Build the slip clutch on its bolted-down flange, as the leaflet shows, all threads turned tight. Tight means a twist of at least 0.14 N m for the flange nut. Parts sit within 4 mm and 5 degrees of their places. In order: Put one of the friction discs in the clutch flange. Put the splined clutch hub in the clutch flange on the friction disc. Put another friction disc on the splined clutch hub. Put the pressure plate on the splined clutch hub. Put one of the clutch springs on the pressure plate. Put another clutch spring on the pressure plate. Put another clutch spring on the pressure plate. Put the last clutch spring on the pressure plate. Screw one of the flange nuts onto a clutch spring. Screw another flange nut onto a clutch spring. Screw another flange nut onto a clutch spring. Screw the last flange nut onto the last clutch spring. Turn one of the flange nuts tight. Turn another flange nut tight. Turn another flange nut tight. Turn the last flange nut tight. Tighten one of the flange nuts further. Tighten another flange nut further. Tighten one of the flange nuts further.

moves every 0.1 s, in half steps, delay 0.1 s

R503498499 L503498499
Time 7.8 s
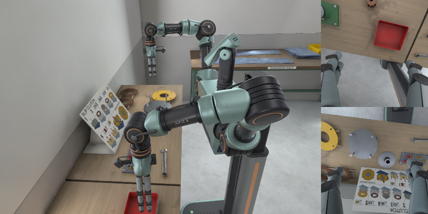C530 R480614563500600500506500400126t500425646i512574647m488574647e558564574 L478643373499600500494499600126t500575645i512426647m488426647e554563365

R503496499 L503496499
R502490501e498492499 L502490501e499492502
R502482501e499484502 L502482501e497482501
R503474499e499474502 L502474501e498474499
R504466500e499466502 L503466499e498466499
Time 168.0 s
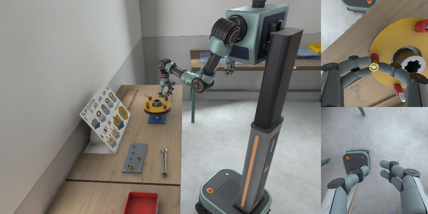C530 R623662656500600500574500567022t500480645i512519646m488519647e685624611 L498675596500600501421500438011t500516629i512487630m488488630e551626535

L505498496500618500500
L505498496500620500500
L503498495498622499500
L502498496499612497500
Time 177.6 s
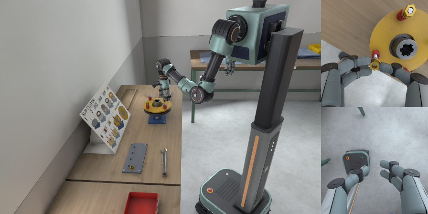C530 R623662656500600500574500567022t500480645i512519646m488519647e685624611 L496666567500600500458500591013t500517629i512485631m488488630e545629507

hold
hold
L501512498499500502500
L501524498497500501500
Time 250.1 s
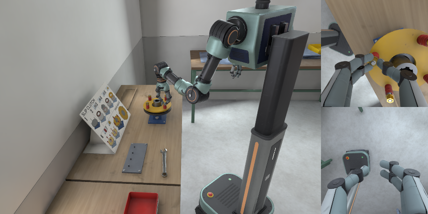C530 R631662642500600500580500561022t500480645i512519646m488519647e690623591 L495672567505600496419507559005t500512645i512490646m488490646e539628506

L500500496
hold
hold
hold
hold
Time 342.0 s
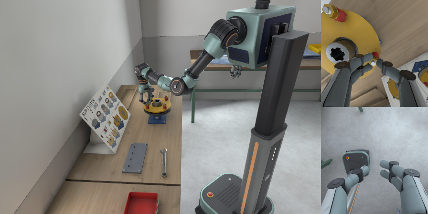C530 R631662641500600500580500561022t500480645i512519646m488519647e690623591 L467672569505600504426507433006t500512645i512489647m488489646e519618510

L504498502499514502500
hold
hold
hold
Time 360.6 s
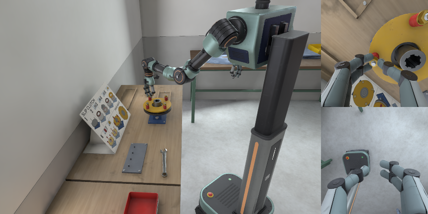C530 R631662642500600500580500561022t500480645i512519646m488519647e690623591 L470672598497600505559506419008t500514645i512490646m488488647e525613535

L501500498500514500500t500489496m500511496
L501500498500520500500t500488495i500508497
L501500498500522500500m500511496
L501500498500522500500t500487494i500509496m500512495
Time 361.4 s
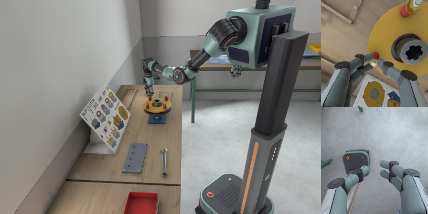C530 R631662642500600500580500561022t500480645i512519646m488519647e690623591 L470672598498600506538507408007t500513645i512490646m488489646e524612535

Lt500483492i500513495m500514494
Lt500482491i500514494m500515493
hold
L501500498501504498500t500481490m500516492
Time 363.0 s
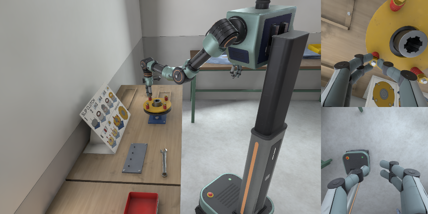C530 R631662642500600500580500561022t500480645i512519646m488519647e690623591 L470672598499600507518507402006t500513645i512489646m488490646e524612534

Lt500472483i500524488m500523487
hold
Lt500471482i500525487m500524486
hold
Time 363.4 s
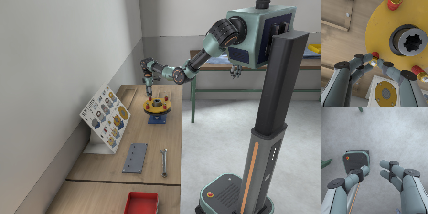C530 R631662642500600500580500561022t500480645i512519646m488519647e690623591 L470672598499600507515507401006t500513644i512489646m488490646e524612534

hold
L503500499498504499500t500481491i500516493m500516493
Lt500497499i500503499m500503499
L503498499t500501500i500499500m500499500
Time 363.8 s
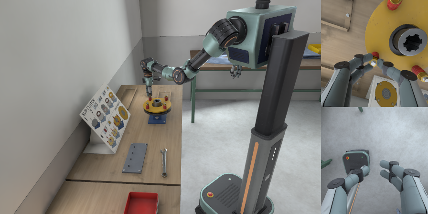C530 R631662642500600500580500561022t500480645i512519646m488519647e690623591 L470672598499600507515507401006t500513644i512489646m488490646e524612534

L503496499498500499500t500502500i500497500m500497500
L503490499t500503500i500496500m500496500
L503480499t500506500i500492500m500492500
L504468497500506500500t500510500i500491500m500490500
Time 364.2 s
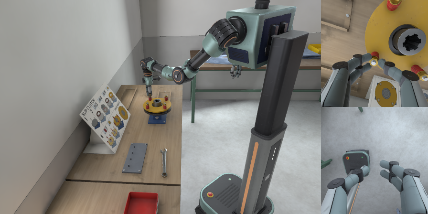C530 R631662642500600500580500561022t500480645i512519646m488519647e690623591 L470672598500600506515506401014t500516645i512485646m488486647e524612535

L508466488500514500500t500507500i500493500
L525476464502522501500t500503500m500496500
L548490437500526500500
L566498415500530500500
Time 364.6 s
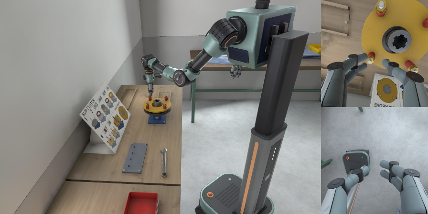C530 R631662642500600500580500561022t500480645i512519646m488519647e690623591 L474666594500600507503507400029t500524645i512478647m488477647e525615531

L573498405500534500500
L576500404499536497500
L569500414499532497500
L553510433500526500500
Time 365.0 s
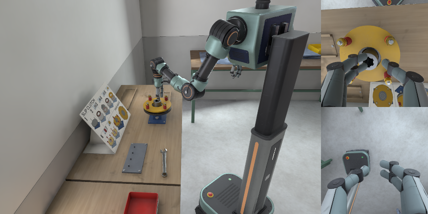C530 R632662641500600500580500561022t500480645i512519646m488519647e690623591 L490666574502600506478507403029t500524645i512477647m488478647e534626511

L534520455500520500500
L519528476498516499500
L505530494498510499500
L500520500
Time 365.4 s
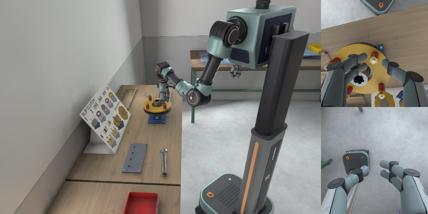C530 R631662642500600500580500561022t500480645i512519646m488519647e690624591 L496671566502600506465506407029t500524645i512477647m488478647e540629499

L501506498
hold
hold
L501498498502506501500t500497500i500504500m500504500
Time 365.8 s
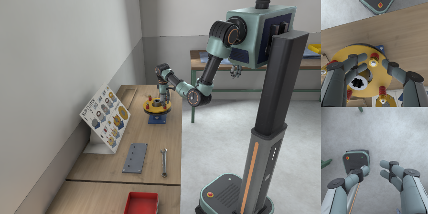C530 R631662642500600500580500561022t500480645i512519646m488519647e690624591 L496673566502600505464506407029t500524645i512477647m488478647e540629499

L500498500502512501500t500496500i500505500m500505500
L500498500500510500500t500496500i500505500m500505500
Lt500496500i500505500m500505500
L501498498500502500500t500496500i500505500m500505500
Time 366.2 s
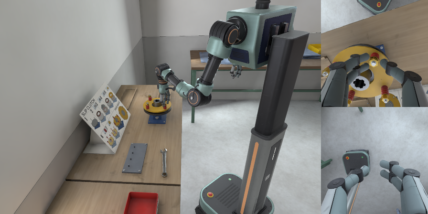C530 R631662642500600500580500561022t500480645i512519646m488519647e690624591 L496673566503600506459506409020t500520645i512482647m488482647e540629499

Lt500496500i500505500m500505500
Lt500496500i500505500m500505500
Lt500496500i500505500m500505500
Lt500501500i500505500m500500499
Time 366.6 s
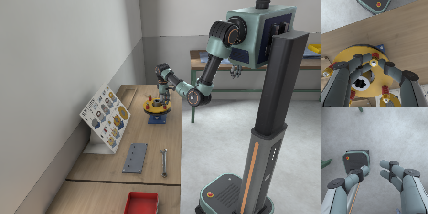C530 R631662642500600500580500561022t500480645i512519646m488519647e690624591 L496673566503600506458506410011t500516645i512487647m488487647e540629499

Lt500499499i500501499m500502499
Lt500495498i500504498m500505498
Lt500493498m500506498
hold
Lt500493498i500505498m500506498
hold
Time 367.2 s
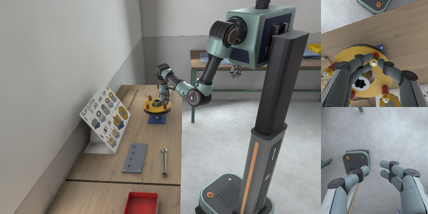C530 R631662642500600500580500561022t500480645i512519646m488519647e690624591 L496673566503600506458506409008t500514645i512489646m488488646e540629499

hold
hold
hold
hold
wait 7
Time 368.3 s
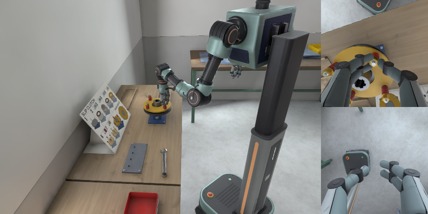C530 R631662642500600500580500561022t500480645i512519646m488519647e690624591 L496672566503600506458506409008t500514645i512490646m488488646e540629499

hold
hold
hold
hold
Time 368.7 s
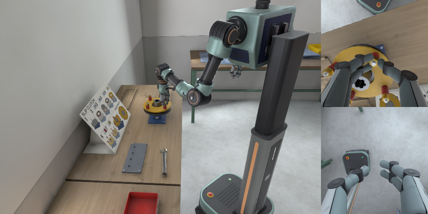C530 R631662642500600500580500561022t500480645i512519646m488519647e690624591 L496672566503600506458506409008t500514645i512490646m488488646e540629499

hold
hold
hold
hold
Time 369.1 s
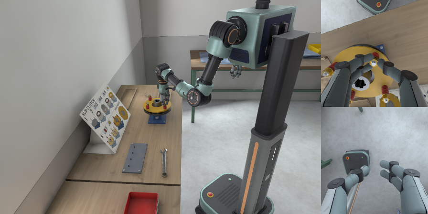C530 R631662642500600500580500561022t500480645i512519646m488519647e690624591 L496672566503600506458506409008t500514645i512490646m488488646e540629499

hold
hold
hold
hold
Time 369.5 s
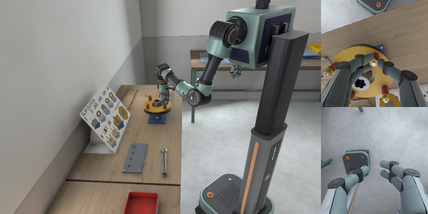C530 R631662642500600500580500561022t500480645i512519646m488519647e690624591 L496672566503600506458506409008t500514645i512490646m488488646e540629499

hold
hold
hold
hold
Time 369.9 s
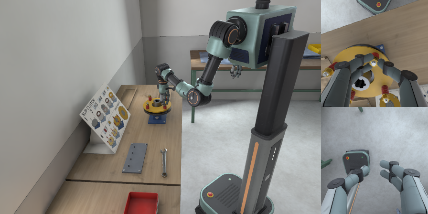C530 R631662642500600500580500561022t500480645i512519646m488519647e690624591 L496672566503600506458506409008t500514645i512490646m488488646e540629499

hold
hold
Lt500493497i500503499
hold
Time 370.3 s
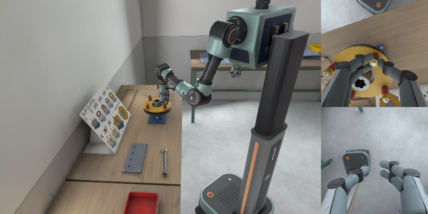C530 R631662642500600500580500561022t500480645i512519646m488519647e690624591 L496672566503600506458506409008t500514645i512490646m488488646e540629499

hold
L501500498500502500500t500491496i500505498m500508497
L501500498500504500500t500484492i500511496m500513495
L501498498500512500500t500476487i500517492m500520491
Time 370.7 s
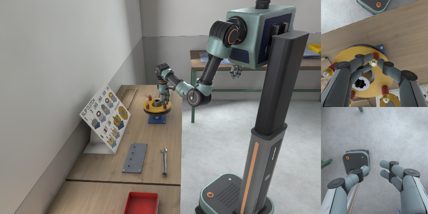C530 R631662642500600500580500561022t500480645i512519646m488519647e690624591 L496673566503600506457506410007t500514645i512490646m488488646e540629499

L501498498500520500500t500477488i500516493m500519492
L501498498500526500500t500478488m500518492
L501498498500526500500
L501500498500526500500
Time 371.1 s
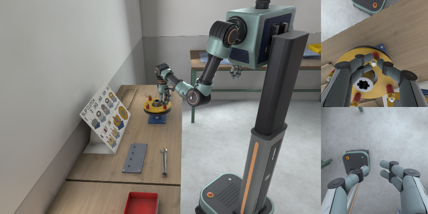C530 R631662642500600500580500561022t500480645i512519646m488519647e690624591 L496672566504600505444507417006t500513644i512490646m488489646e540629500

L501500498500524500500
L501498498500522500500t500475486i500519491m500520490
L501498498500522500500t500473483i500521489m500523488
L501498498499522502500t500470481i500524487m500525486
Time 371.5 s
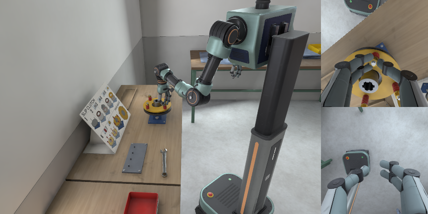C530 R631662642500600500580500561022t500480645i512519646m488519647e690624591 L496673566505600505431507428006t500512644i512490646m488489646e539629500

L501498498499520502500
hold
hold
hold
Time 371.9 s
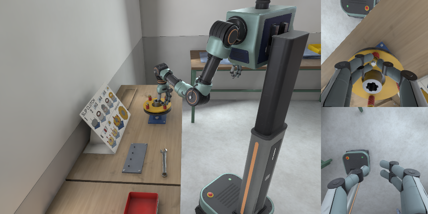C530 R631662642500600500580500561022t500480645i512519646m488519647e690624591 L496673567506600505424507436005t500512644i512490646m488489646e539629500

hold
hold
hold
hold
hold
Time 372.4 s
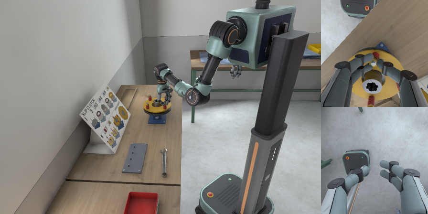C530 R631662642500600500580500561022t500480645i512519646m488519647e690624591 L496673567506600505424507436005t500512644i512490646m488489646e539629500

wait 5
Lt500476487i500520491m500521490
L503498499499498502500t500490496i500508497m500508497
Lt500501500i500499500m500499500
L503500499499498502500t500502500i500498500m500498500
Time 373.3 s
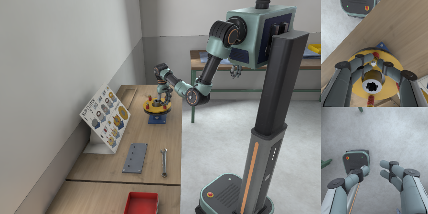C530 R631662642500600500580500561022t500480645i512519646m488519647e690624591 L496672566505600505424507435006t500513644i512490646m488489647e539629500

L501500498500496500500t500503500i500496500m500496500
L501500498500490500500t500503500i500495500m500496500
L501498498500474500500t500505500i500492500m500493500
L502498496500462500500t500505501i500493501m500494500
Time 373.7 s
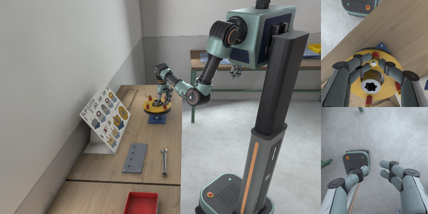C530 R631662642500600500580500561022t500480645i512519646m488519647e690624591 L496673567505600505428507431014t500517645i512486646m488485647e539629500

L502498496500472500500i500496501m500496500
Lt500501500m500499500
L501498498500498500500
hold
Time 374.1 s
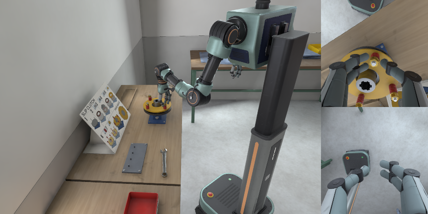C530 R631662642500600500580500561022t500480645i512519646m488519647e690624591 L496673566504600505440507420023t500521645i512481647m488481647e539629500

hold
L501498498500520500500t500497501i500505500m500504500
L500498500500538500500i500506500m500505500
L500498500500532500500t500496501i500506500m500505500
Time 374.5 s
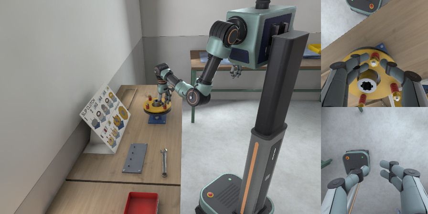C530 R631662642500600500580500561022t500480645i512519646m488519647e690624591 L496672567505600505433507426020t500519645i512483647m488482647e539629500

Lt500495500i500506500m500505500
Lt500494500i500506500m500505500
Lt500499500i500506500m500505500
Lt500498499i500502499m500501500
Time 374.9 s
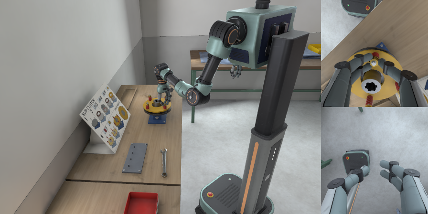C530 R631662642500600500580500561022t500480645i512519646m488519647e690624591 L496672567505600504426507433010t500515646i512488648m488487647e539629501

L501500498500502500500t500494497i500505497m500503498
Lt500492497m500503498
Li500505498m500504498
Lt500492497m500505498
hold
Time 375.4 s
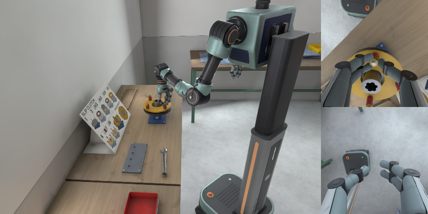C530 R631662642500600500580500561022t500480645i512519646m488519647e690624591 L496672567505600504426507433008t500514645i512490646m488488646e539629501

L501500498502504501500
L501500498502512501500t500492497i500506498m500506498
L501498498500518500500
L501500498500522500500
L500500500500522500500t500490496i500507497m500507497
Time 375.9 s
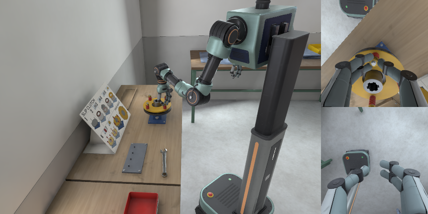C530 R631662642500600500580500561022t500480645i512519646m488519647e690624591 L496672567505600504421507439007t500514645i512490646m488488646e539629501

L501498498500522500500t500489496m500507497
L501500498500520500500i500508497m500508497
Lt500488495i500509497m500509497
Lt500487494m500509496
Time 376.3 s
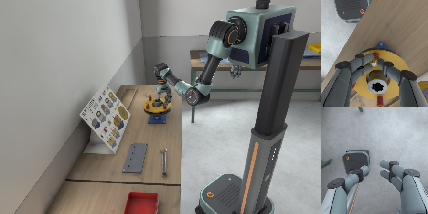C530 R631662642500600500580500561022t500480645i512519646m488519647e690624591 L496672567506600503412507452007t500514645i512490646m488489646e539629501

Lt500486494i500510496m500510496
Li500511496m500511496
Lt500485493i500511495m500511495
L501500498500504500500
